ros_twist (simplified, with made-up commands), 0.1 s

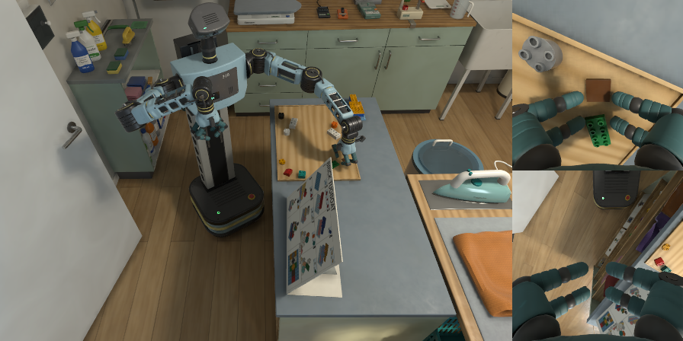R 415 -179 1145, 0 0 -100, 0 100 0, 19, tips 19 -18 109, 19 17 109, -19 17 109, -19 -17 109. L 606 373 875, 0 0 -100, 99 -15 0, 31, tips 19 23 109, 19 -24 109, -19 -23 109, -19 24 109. Base. Camera 1356 -494 2037, -59 32 -75, 50 86 -3

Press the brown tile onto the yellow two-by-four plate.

right_twist: {linear: {x: 0.000, y: 0.000, z: 0.000}, angular: {x: 0.00, y: 0.00, z: 0.00}}
right_gripper: {position: 0.019}
right_thumb: {thumb_x: 0.000, thumb_y: 0.000, thumb_z: 0.000}
right_index: {index_x: 0.000, index_y: 0.000, index_z: 0.000}
right_middle: {middle_x: 0.000, middle_y: 0.000, middle_z: 0.000}
right_ring: {ring_x: 0.000, ring_y: 0.000, ring_z: 0.000}
left_twist: {linear: {x: 0.003, y: 0.003, z: -0.005}, angular: {x: 0.00, y: 0.00, z: 0.00}}
left_gripper: {position: 0.031}
left_thumb: {thumb_x: 0.000, thumb_y: 0.000, thumb_z: 0.000}
left_index: {index_x: 0.000, index_y: 0.000, index_z: 0.000}
left_middle: {middle_x: 0.000, middle_y: 0.000, middle_z: 0.000}
left_ring: {ring_x: 0.000, ring_y: 0.000, ring_z: 0.000}
cmd_vel: {linear: {x: 0.000, y: 0.000}, angular: {z: 0.00}}
